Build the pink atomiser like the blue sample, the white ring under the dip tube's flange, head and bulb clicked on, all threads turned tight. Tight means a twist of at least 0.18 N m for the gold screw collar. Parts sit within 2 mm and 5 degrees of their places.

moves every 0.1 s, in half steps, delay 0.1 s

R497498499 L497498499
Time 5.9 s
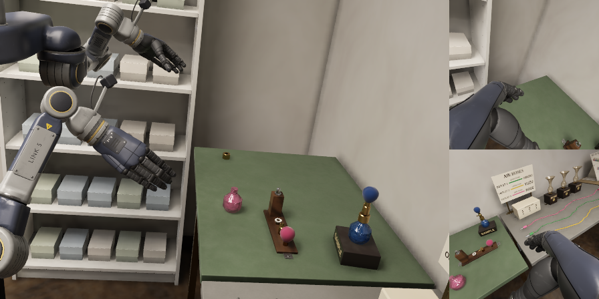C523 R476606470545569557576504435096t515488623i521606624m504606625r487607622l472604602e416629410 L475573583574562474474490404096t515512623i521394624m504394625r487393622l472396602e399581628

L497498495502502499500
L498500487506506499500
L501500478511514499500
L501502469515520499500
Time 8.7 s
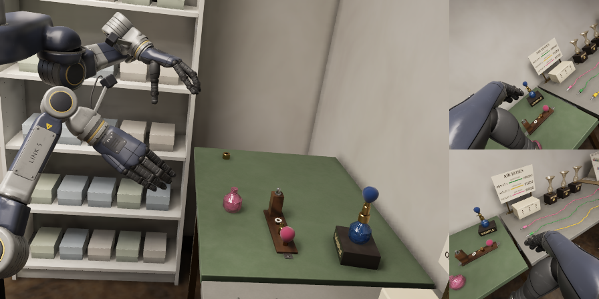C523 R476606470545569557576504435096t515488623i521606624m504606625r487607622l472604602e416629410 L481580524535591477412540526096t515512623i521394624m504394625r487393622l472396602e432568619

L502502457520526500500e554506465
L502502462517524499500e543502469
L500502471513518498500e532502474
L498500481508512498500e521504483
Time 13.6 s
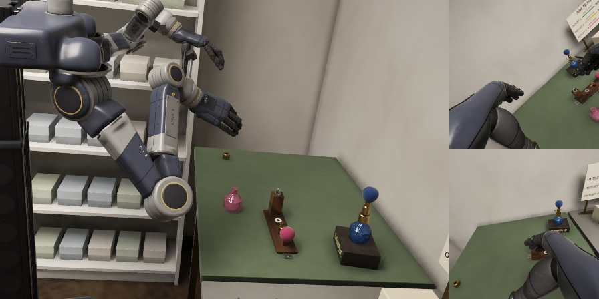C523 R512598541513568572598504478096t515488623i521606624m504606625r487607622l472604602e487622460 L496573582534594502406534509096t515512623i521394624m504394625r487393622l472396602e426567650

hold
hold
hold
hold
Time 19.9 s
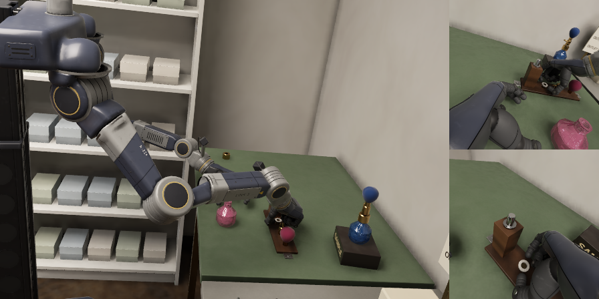C523 R566671529484595527587500549018t517524607i517570607m506543574r490540566l478539560e487620457 L531666547526557422405500468078t515500624i524407625m507407625r490460566l478461560e420637611

hold
R498498501 L491484518t500504500i500496500m500496500
L485472534
R498498501 L481468525
L478472499
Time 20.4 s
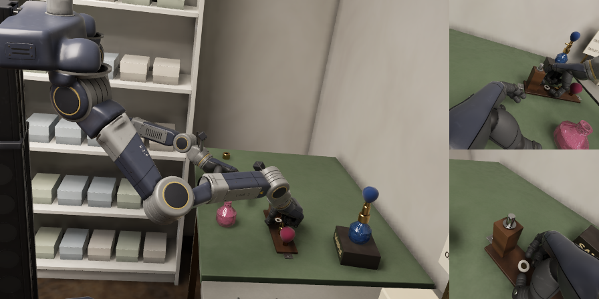C523 R566671529484595527587500549018t517524607i517570607m506543574r490540566l478539560e487620457 L529662552527557423405500468085t515503624i524403625m507403625r490460566l478461560e418636614

L473478462e485516474
L470484432e489524452
L477496423e494524445
L486510429e504518452
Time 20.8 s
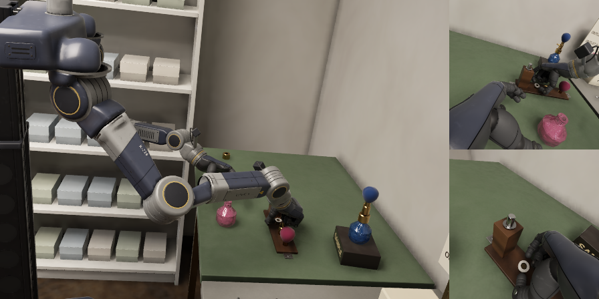C523 R566671529484595527587500549018t517524607i517570607m506543574r490540566l478539560e487620457 L523658540526557422405500468086t515504624i524403625m507403625r490460566l478461560e414641605

L501524436e518510463
L511534444e529504473
L511530457500498500500e527500483
L509520472e521500488
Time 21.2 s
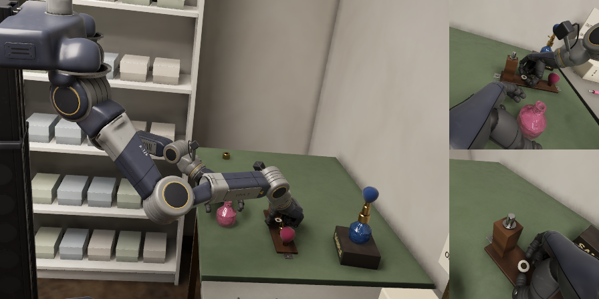C523 R566671529484595527587500549018t517524607i517570607m506544574r490540566l478539560e487620457 L524664529526558422405500468086t515504624i524403625m507403625r490460566l478461560e417642599

L503508488e512500492
L499502498e504500498
Le503498501
hold
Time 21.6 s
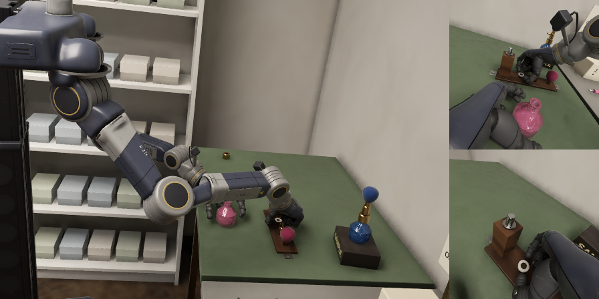C523 R566671529484595527587500549018t517524607i517570607m506543574r490540566l478539560e487620457 L525666526527557423406500467086t515504624i524403625m507403625r490460566l478461560e419642597

L498498501
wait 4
Rt501505500i500495500
hold
hold
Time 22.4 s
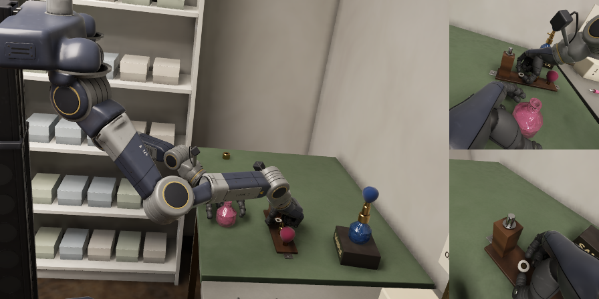C523 R566671529484595527587500549013t517527607i517567608m506543574r490540566l478539560e487620457 L525666526527557423406500467086t515504624i524403625m507403625r490460566l478461560e419642598

Ri500495500
Rt500501500i501495500
Rt500501500i501495500
Rt500503500
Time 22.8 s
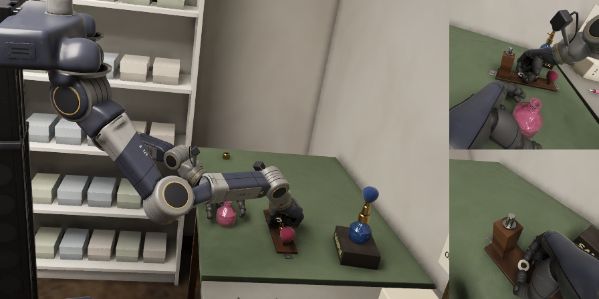C523 R566671529484595527587500549008t518529607i518562608m506543574r490540566l478539560e487620457 L525666526527557423406500467086t515504624i524403625m507403625r490460566l478461560e419642598

Rt500501499i500499499l501500499
R497490499m500500498r500500498l501500498
R496472500500502500500m500500497r500500497
R481454498500506500500t500502499i500497499m500500497l500500497
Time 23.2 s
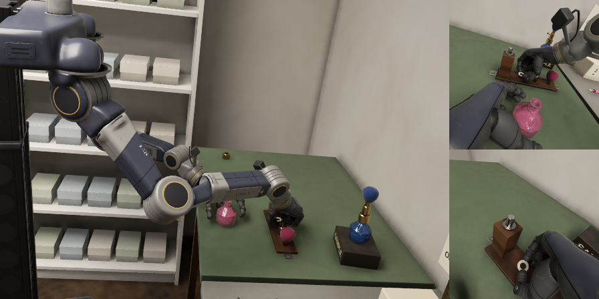C523 R566668529484595527587500548008t517530606i518561607m506543572r490540564l479539558e487619456 L525666526527557423406500467086t515504624i524403625m507403625r490460566l478461560e419642598

R455442495500510500500m500500497r500501498 L496498502
R431438490500514500500r500501498l500501498e464516457 L496498502
R417440488500518500500i500498500e457520461
R410446487498520501500
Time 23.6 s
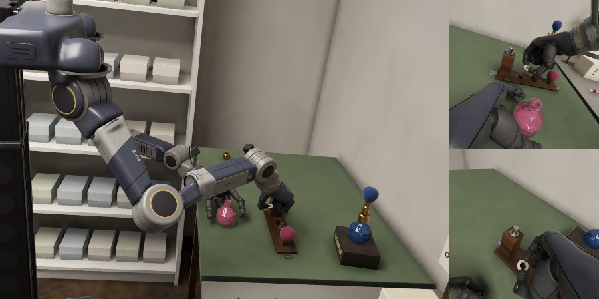C523 R553655527488595529592500539007t517530606i518561607m506543569r490541562l479540556e480623448 L525666526527557423406500467086t515504624i524403625m507403625r490460566l478461560e419642598

R408452488498520501500
R406460489500518500500
R408468488501516502500e447530492
R422484490499512503500e454524495
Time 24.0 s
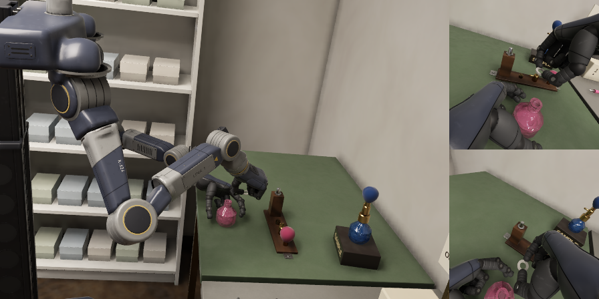C523 R536647525493595531596499527007t517531606i518561608m506543569r490541562l479540556e470629445 L525666526527557423406500467086t515504624i524403625m507403625r490460566l478461560e419642598

R448508493499508503500e460522504
R472516498
hold
R496502500
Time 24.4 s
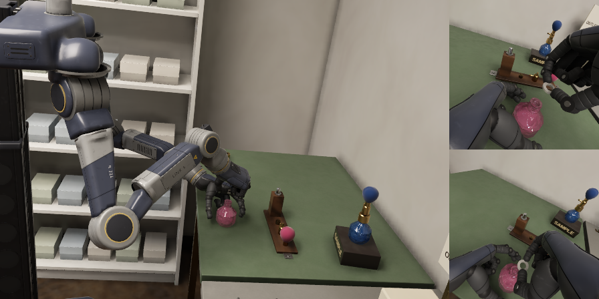C523 R526648523493595531598500521007t517531606i518561608m506543569r490541562l479540556e461634445 L525666526527557423406500467086t515504624i524403625m507403625r490460566l478461560e419642598

hold
hold
R497508504
R496520506
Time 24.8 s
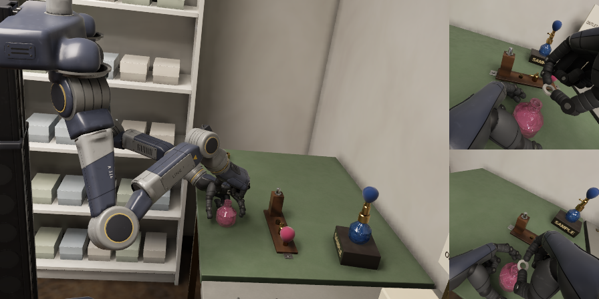C523 R526649523493595531598500522007t517531606i518561608m506543569r490541562l479540556e460634446 L525666526527558423406500467086t515504624i524403625m507403625r490460566l478461560e419642598

R495524509
R494520507
R495516504
R496514502
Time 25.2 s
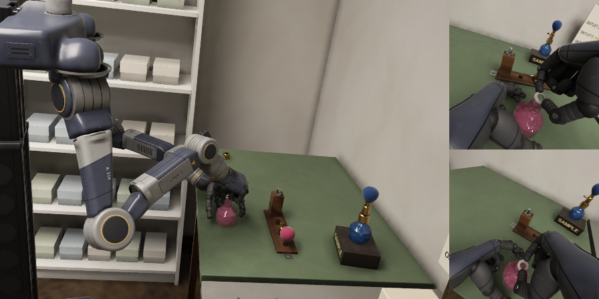C523 R526653525493595531598500522007t517531606i518561608m506543569r490541562l479540556e458636447 L525666526527557423406500467086t515504624i524403625m507403625r490460566l478461560e419642598

R498512501
R498510501
hold
hold
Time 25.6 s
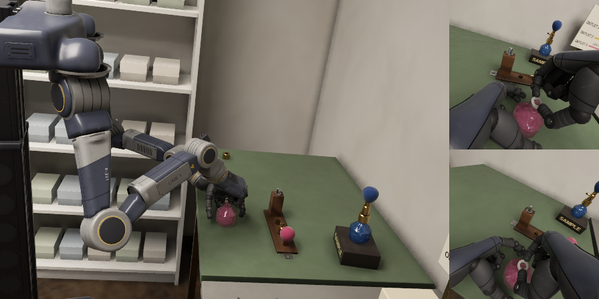C523 R526656525493595531598500522007t518531606i518561608m506543569r490541562l479540556e456637448 L525666526527557423406500467086t515504624i524403625m507403625r490460566l478461560e419642598

Lt500496500i500506500m500504500
Rt500501500i500499500 Lt500495500m500505500
Rt500499500i500501500 Lt500495500i500506500m500505500
R500496500t500497500i500502500 Lt500495500i500506500m500505500
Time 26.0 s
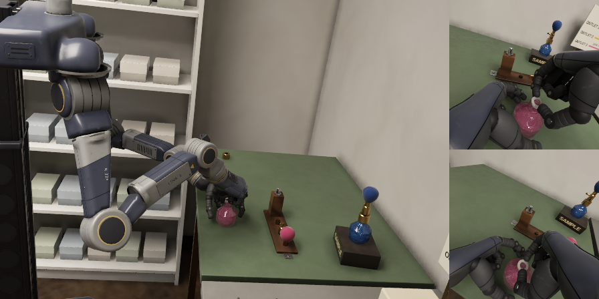C523 R525656525493595531598500522007t518531607i518561608m506543569r490541562l479540556e456637448 L525666526527557423406500467076t515499624i524409625m507407625r490460566l478461560e419642598

R500476500t500496500i500504500 Lt500495500i500506500m500505500
R504456503t499495500i499505500e536482492 Lt500495500i500506500m500505500
R524454513500504500500t499495500i499508500m500500502r500500502l500500502e560472496 Lt500495500i500506500m500505500
R549464523502506499500m500500503e576466506 Lt500496500i500506500m500505500
